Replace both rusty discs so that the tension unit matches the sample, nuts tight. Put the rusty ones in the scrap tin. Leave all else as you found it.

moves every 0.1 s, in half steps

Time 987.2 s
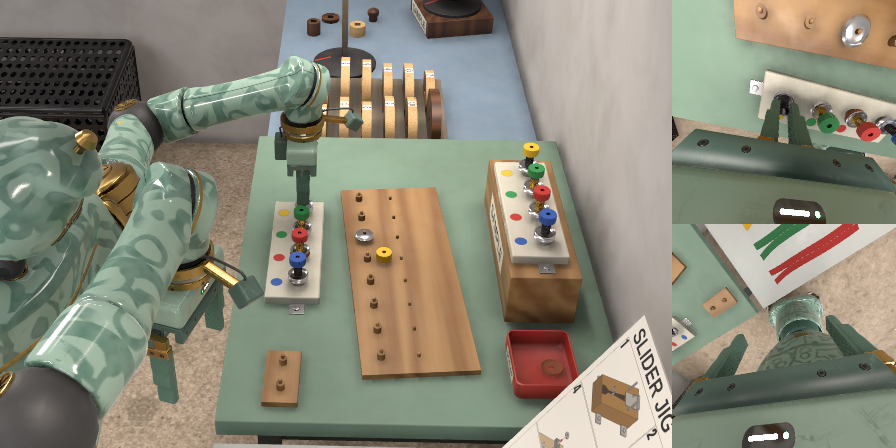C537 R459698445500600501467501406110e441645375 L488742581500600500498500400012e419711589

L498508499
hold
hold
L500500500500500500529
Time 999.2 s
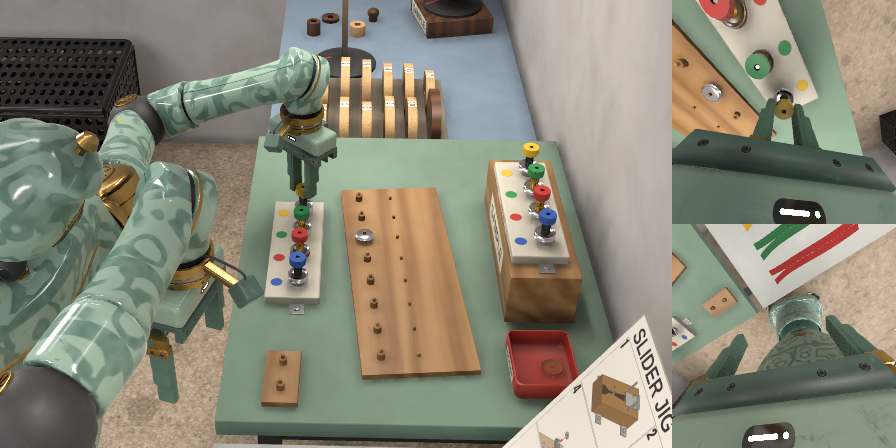C537 R459698445500600501467501406110e441645375 L488738581501600500436500577024e420709589

L498500499500616500500e500502500
L498500499498616499500e496504500
L498500499498614499500e500500500
L498500499500614500500e498506499
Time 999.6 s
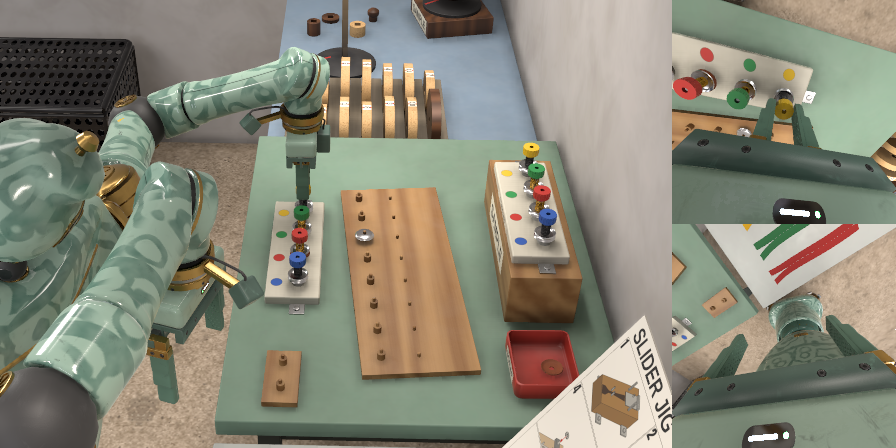C537 R459698445500600501467501406110e441645375 L488738581501600500514500599024e420709589

L498502499498614499500
L498502499498610499500e504514497
L499502497500578500500
L497502496500542500500
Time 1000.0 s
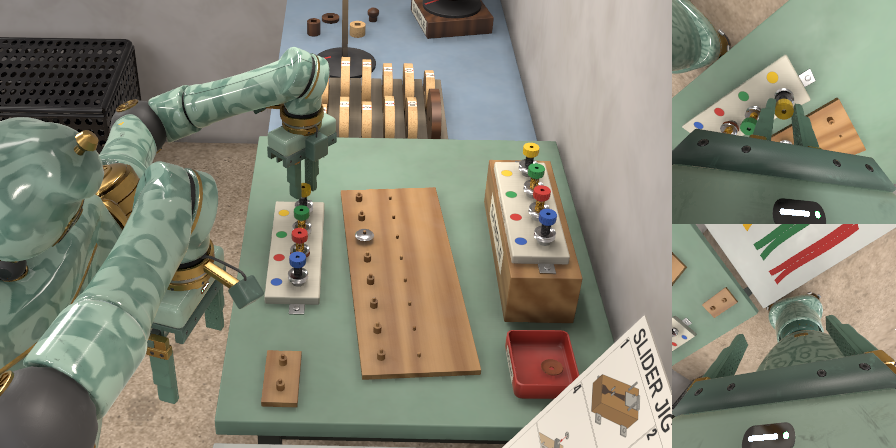C537 R459698445500600501467501406110e441645375 L488738581501600500577499564024e420711589

L497502496498516499500
hold
L496502498500500500500
hold
L498498499
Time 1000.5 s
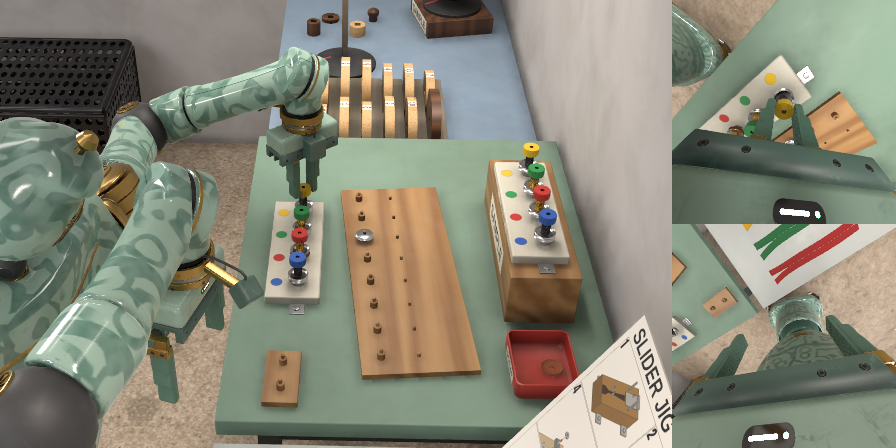C537 R459698445500600501467501406110e441645375 L488738581501600500581499558024e420712589

hold
hold
hold
L498498499500500500500
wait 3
L498498499500492500510
L498500499500452500509
L498500499500410500500
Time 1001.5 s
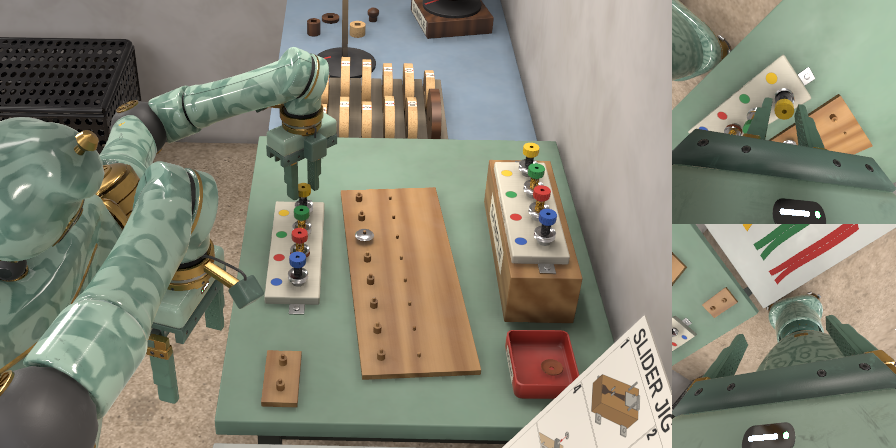C537 R459698445500600501467501406110e441645375 L488738581501600500573499568033e420711589

L498500499500390500500
L498498499500384500500
L500498500500384500500e492480503
L500498500500386500500e497492501
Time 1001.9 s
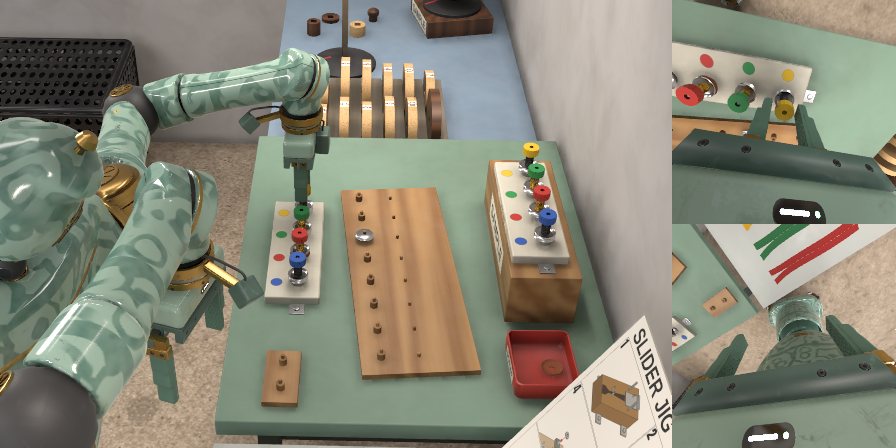C537 R459698445500600501467501406110e441645375 L488738581501600500500500600033e418705590

L499500502500386500500e500498500
L499498502500386500500e500498500
L498498499500386500500e500502500
L498500499500386500500e500502500
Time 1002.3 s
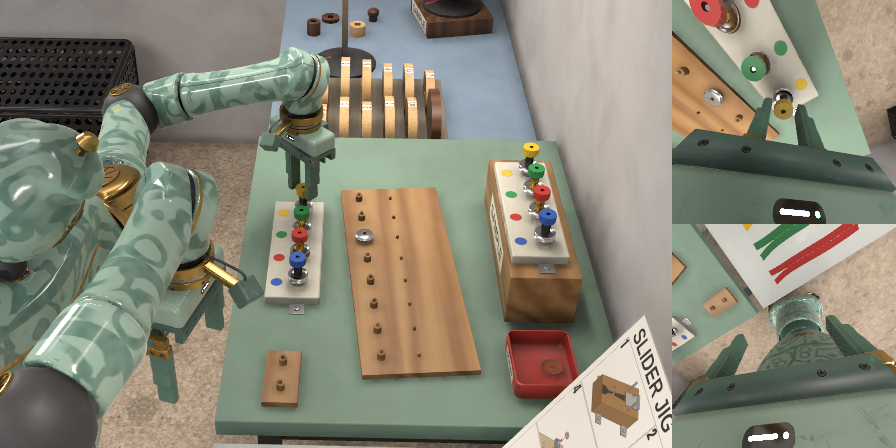C537 R459698445500600501467501406110e441645375 L488738581501600500427501568033e418704590

L500500500500384500500e500502500
L500498500500386500500e497496501
L500498500500386500500e500498500
L498498499500384500500e500498500
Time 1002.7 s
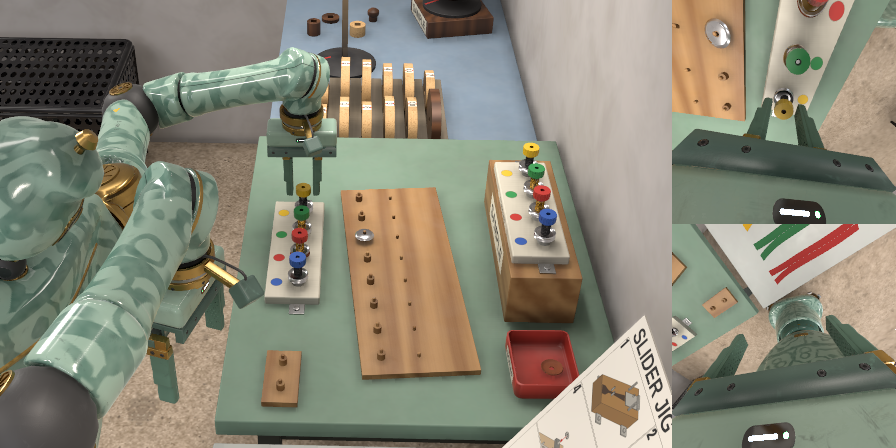C537 R459698445500600501467501406110e441645375 L488738581501600500400501492033e418704590

L498500499500384500500e500498500
L500500500500386500500e500502500
L497500501499386502500e504502500
L500498500499386502500e502500501
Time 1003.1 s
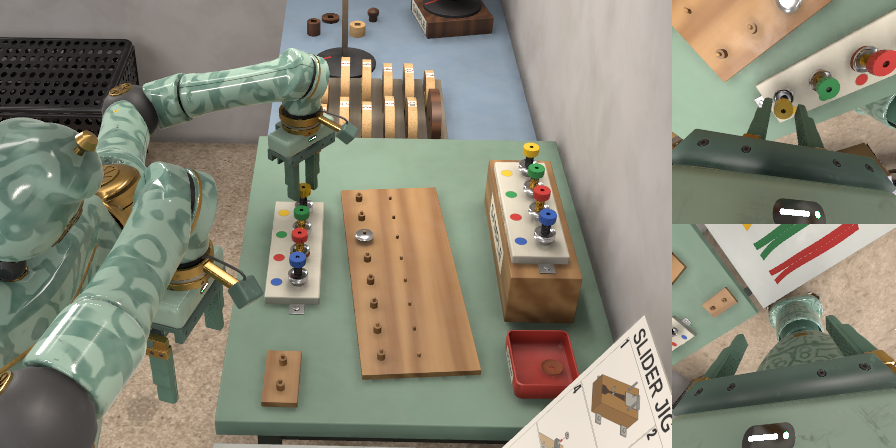C537 R459698445500600501467501406110e441645375 L488738581501600500439500420033e418704590

L500498500500386500500e500498500
L498498499500386500500e500500500
L498500499500384500500e496502500
L500498500500384500500e500500500
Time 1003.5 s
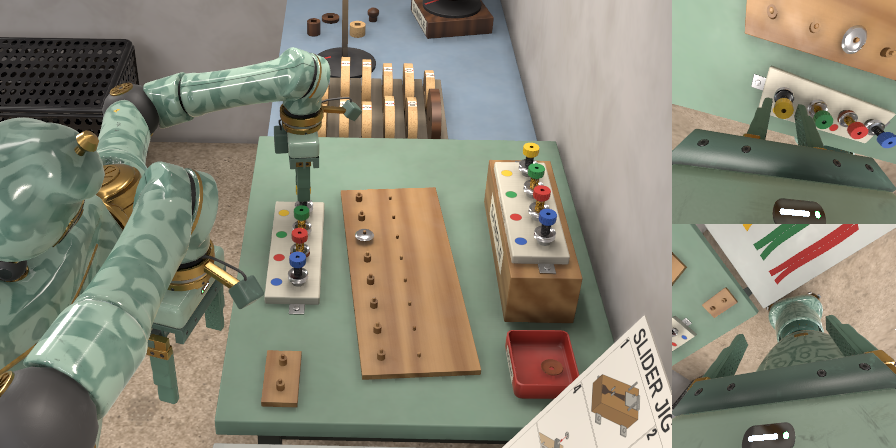C537 R459698445500600501467501406110e441645375 L488738581501600500518500402033e418704590

L497500501500384500500e500498500
L500500500500384500500e500500500
L500498500500386500500e500500500
L500498500500392500500e500502500
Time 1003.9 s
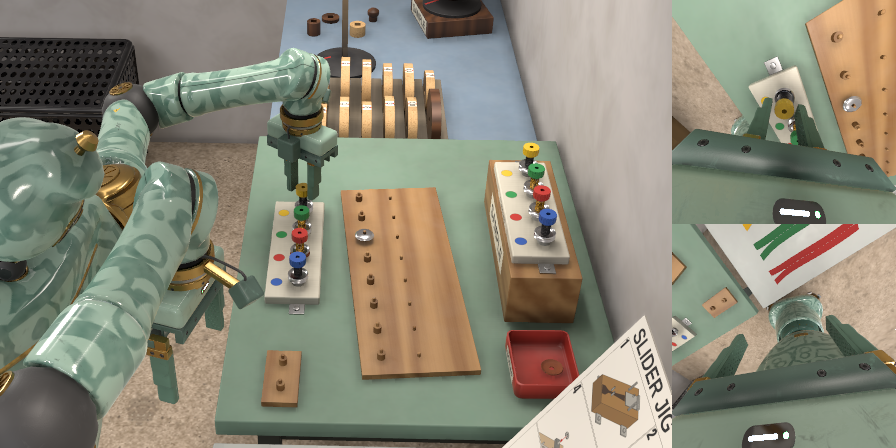C537 R459698445500600501467501406110e441645375 L488738581501600500585499447033e418704590

L498498499500422500500
L498500499500466500477
L498500499500530500500
L500500500500584500500
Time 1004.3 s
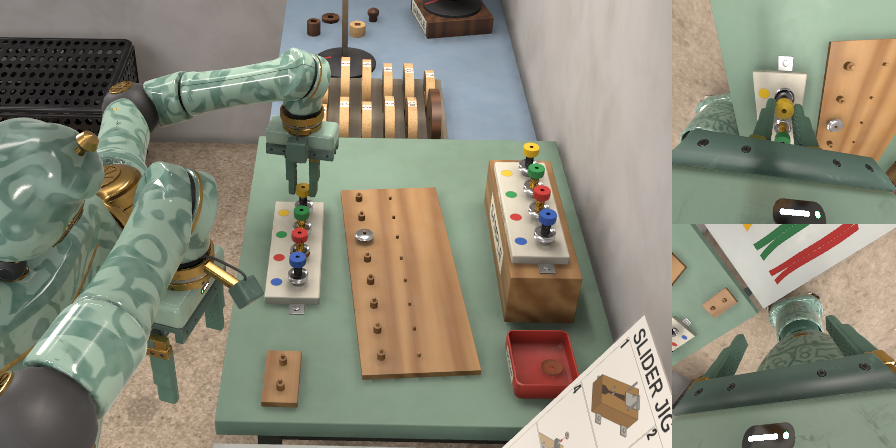C537 R459698445500600501467501406110e441645375 L488738581500600500596500470024e418704590

L498500499500610500500e511536496
L498500499498616499500
L500500500498616499500e504518497
L500500500500616500500e500504500
